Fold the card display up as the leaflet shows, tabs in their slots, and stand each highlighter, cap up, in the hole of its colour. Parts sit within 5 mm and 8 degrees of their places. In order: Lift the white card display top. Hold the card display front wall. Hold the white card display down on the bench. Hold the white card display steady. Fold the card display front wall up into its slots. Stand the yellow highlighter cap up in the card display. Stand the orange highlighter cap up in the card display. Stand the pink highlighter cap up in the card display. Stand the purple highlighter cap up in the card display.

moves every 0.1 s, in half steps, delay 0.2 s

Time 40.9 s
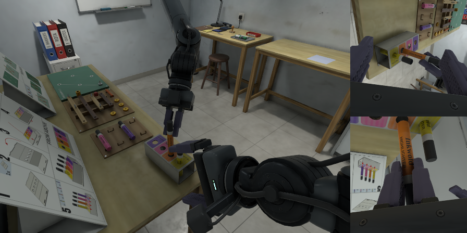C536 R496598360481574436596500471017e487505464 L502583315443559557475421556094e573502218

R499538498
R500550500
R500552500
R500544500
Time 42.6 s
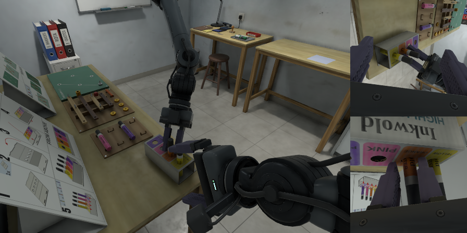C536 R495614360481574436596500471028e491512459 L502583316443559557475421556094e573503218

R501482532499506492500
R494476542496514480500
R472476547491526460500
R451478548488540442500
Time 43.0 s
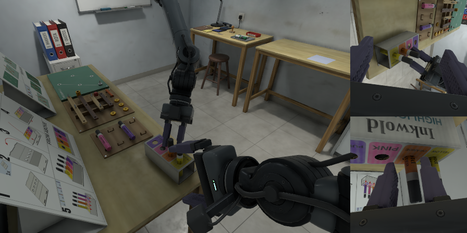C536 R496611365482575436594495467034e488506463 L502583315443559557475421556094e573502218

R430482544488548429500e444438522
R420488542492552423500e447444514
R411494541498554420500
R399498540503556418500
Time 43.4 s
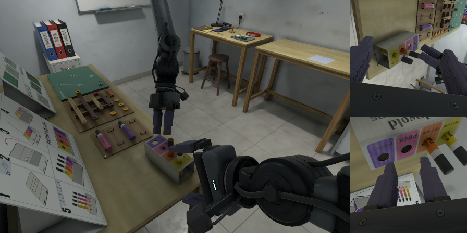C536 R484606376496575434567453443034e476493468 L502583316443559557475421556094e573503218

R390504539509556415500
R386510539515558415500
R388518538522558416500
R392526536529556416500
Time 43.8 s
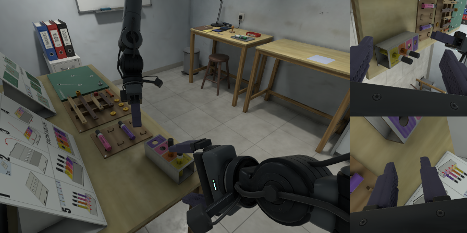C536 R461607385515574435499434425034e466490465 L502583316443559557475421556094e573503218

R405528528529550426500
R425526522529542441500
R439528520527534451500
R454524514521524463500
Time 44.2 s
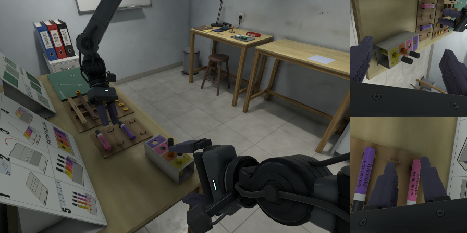C536 R438612392533573440438469428034e458503452 L502583315443559557475421556094e573503218

R468518507516514476500
R484516507510508487500
R491510504506504493500
R495506502505502496500
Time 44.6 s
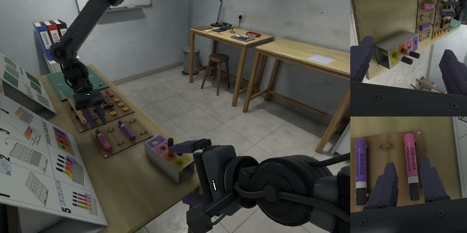C536 R429616395541572443421496438034e449510438 L502583315443559557475421556094e573503218

hold
hold
R501500502500500500500
hold
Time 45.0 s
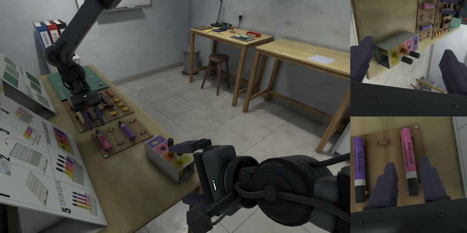C536 R428617395542572444420500440034e448510435 L502583315443559557475421556094e573503218

hold
R503514497
R507530490500502500500
R510540487
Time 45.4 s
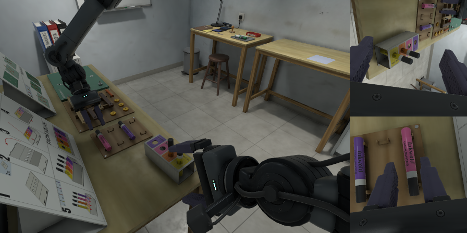C536 R428617396542572444420500440034e447511434 L502583316443559557475421556094e573503218

R508544488
R505538491
R502526495
R500512500
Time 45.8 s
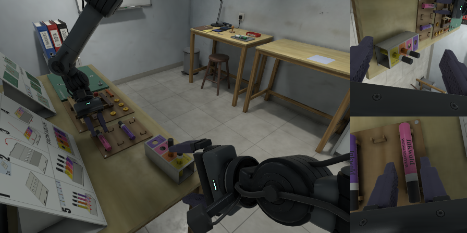C536 R430626393542571444420500440034e446517422 L502583316443559557475421556094e573503218

R498504501503500501500
hold
R501500502500500500475
hold
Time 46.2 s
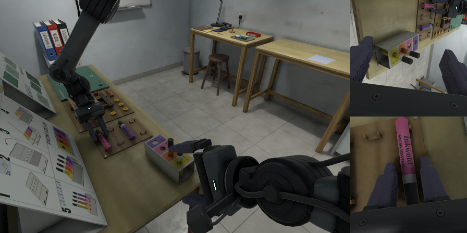C536 R430628393541572444420500440034e445517419 L502583316443559557475421556094e573503218

hold
hold
hold
hold
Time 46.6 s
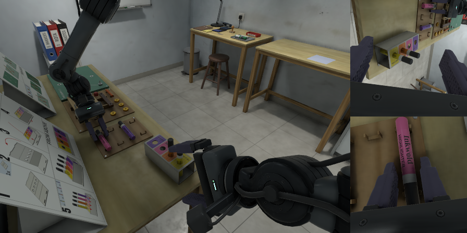C536 R430628393541572444420500440027e445517419 L502583316443559557475421556094e573503218

hold
hold
R504490498
R505478498
R508464499494494507500
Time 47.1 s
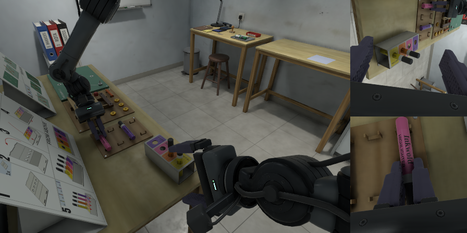C536 R430628393541572444420500440017e446517421 L502583315443559557475421556094e573503218

R513456494489488516500
R517452495487486521500
R528452490481480530500
R540452482475470542500
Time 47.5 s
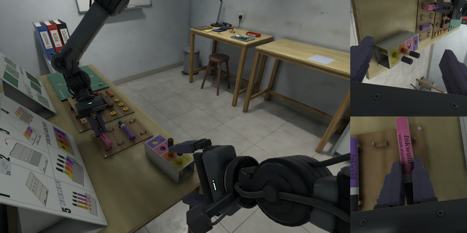C536 R432620392539573444424491436017e455512441 L502583316443559557475421556094e573503218

R548452479472466547500
R558452477471462554500
R569450474471458563500e547432569 L500500500500498500500
R580450469472452571500
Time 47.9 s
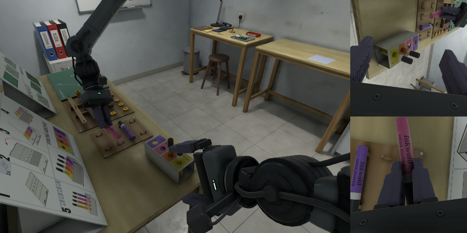C536 R440611389530573439444462426017e463504456 L502583316443559557475421556094e573503218

R590454467476446580500
R596458465480444589500
R598466464486442593500
R593476464493444593500e511492506
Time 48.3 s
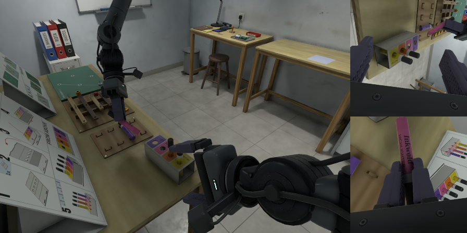C536 R459599382512573432514431429017e472485470 L502583316443559557474421556094e573503218

R580484463500450585500e502514495
R568490466505454581500e522534495
R564502466510458572500
R554512463511464561500
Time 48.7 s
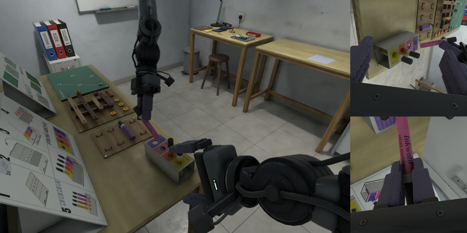C536 R477594375493571430573456448017e474485471 L502583315443559557474421556094e573503218

R534512472508476538500
R514510487504490518500
R503508497
R504504498501498502500
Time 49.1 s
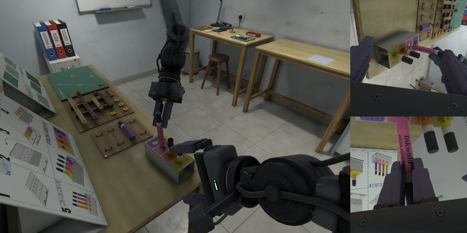C536 R488595367479570431595498469017e487497469 L502583315443559557474421556094e573503218

R502502499
hold
hold
R500502500
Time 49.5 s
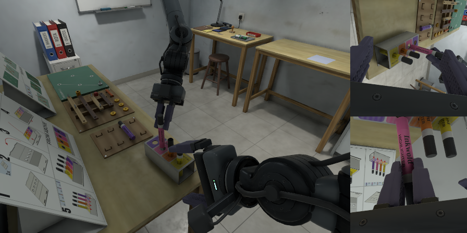C536 R489596367479570432595500470017e487497469 L502583316443559557474421556094e573503218

R500504500
R502506499
R502510499
R500518500
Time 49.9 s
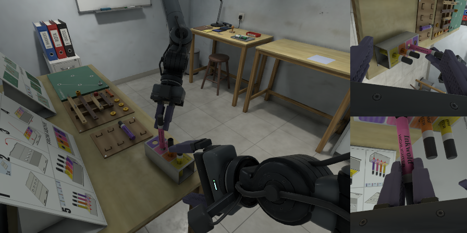C536 R489597367479570432595500470017e488498469 L502583316443559557474421556094e573503218

R501526502
R501540502
R500554496
R499550498
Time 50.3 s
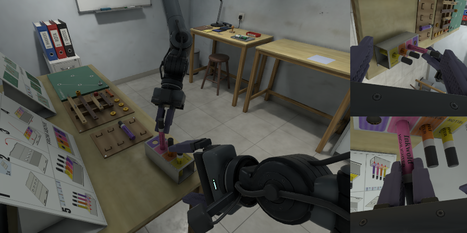C536 R489603367479570431595500470017e490502467 L502583316443559557474421556094e573503218

R499544503
R501530502
R503514501
R498504501
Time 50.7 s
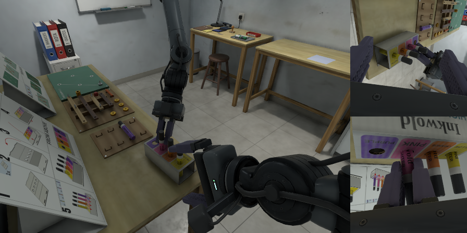C536 R489613367479569431595500470017e493507463 L502583315443559557474421556094e573503218

R498502501
hold
hold
R500500500500500500500
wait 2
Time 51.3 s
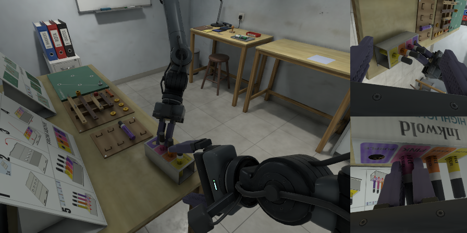C536 R489613367479569431596500470017e493507463 L502583316443559557474421556094e573503218

hold
R500500500500500500512
hold
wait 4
R501498502
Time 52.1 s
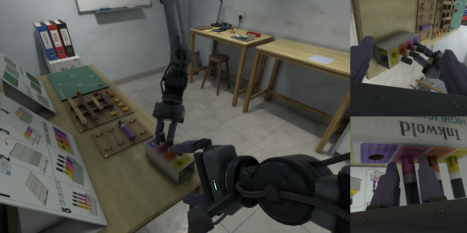C536 R489613367479569431596500470029e493507463 L502583316443559557474421556094e573503218

R502494510
R503488523499502498506
R503480538498506490500
R498476546494516472500
R484476553489530450500
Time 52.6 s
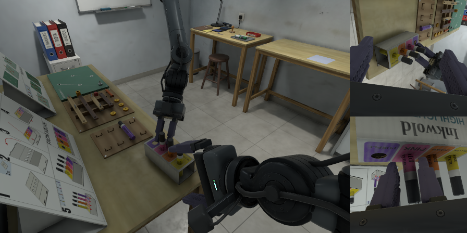C536 R490611371479569431595498469029e491503466 L502583315443559557474421556094e573503218

R467478554487540431500
R453484553490546417500
R443490553493552409500
R436498554499554409500
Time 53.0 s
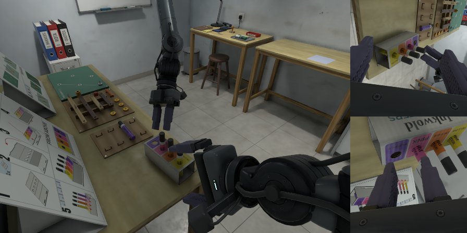C536 R485606382492570429575457449035e480491470 L502583316443559557474421556094e573503218

R433504551506552408500
R429508548512552407500
R428514549522552410500
R429522548529552411500
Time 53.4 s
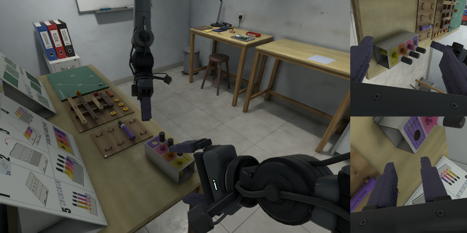C536 R472606393511570429516429432035e472485470 L502583316443559557474421556094e573503218

R434528544531550417500
R441534539534546424500
R449534533535540435500
R466526522524526455500
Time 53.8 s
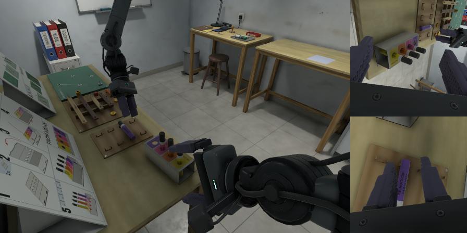C536 R456610404531569435445457428035e467492465 L502583316442559557474421556094e573503218

R481518512515514474500
R492514506511508486500
R495508504508504492500
R497504503
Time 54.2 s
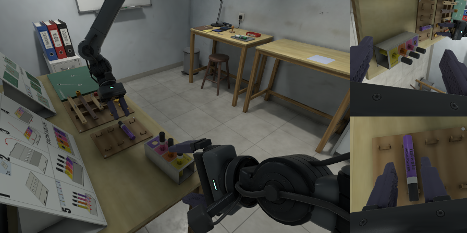C536 R448616409542568440420496440035e459505452 L502583316442559557474421556094e573503218

hold
R500502500500500500500
hold
hold
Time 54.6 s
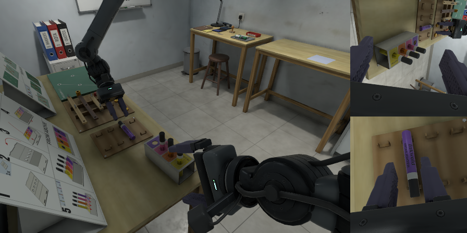C536 R447617410543568441419500441035e459505451 L502583316443559557474421556094e573503218

R502502499
R504514494
R506526489
R507538486
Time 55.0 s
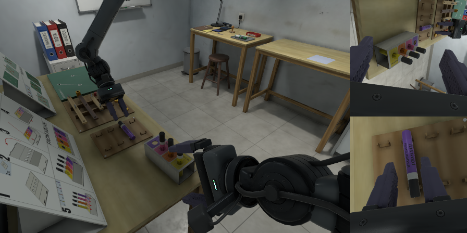C536 R447618409543568441419500441035e459507450 L502583316443559557474421556094e573503218

R506544489
R505536491
R502524495502498499500
R502512499
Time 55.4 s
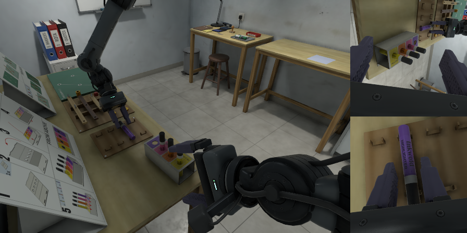C536 R449626407543568441419500441035e457513442 L502583315443559557474421556094e573503218

R500504500500500500500
hold
R500500500500500500475
hold
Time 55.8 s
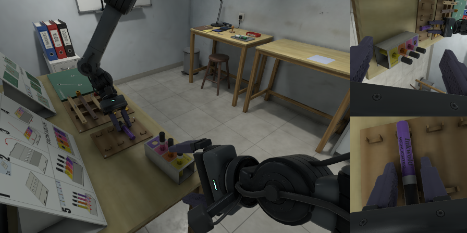C536 R449628407544568441420500440035e457515440 L502583316443559557474421556094e573503218

R500500500
hold
hold
hold
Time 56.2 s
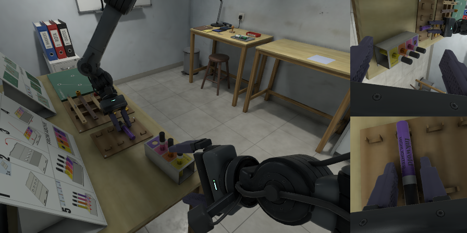C536 R449628406544568441420500440026e457515439 L502583316443559557474421556094e573503218

hold
hold
R500490500
R501474497499498503500
R507454495491492515500
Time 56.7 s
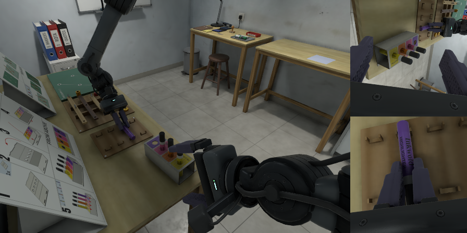C536 R449628407544568441420500440017e457514441 L502583316443559557474421556094e573503218

R513438490484484529500
R522434481476472545500
R527434471469462559500
R536436462466454572500
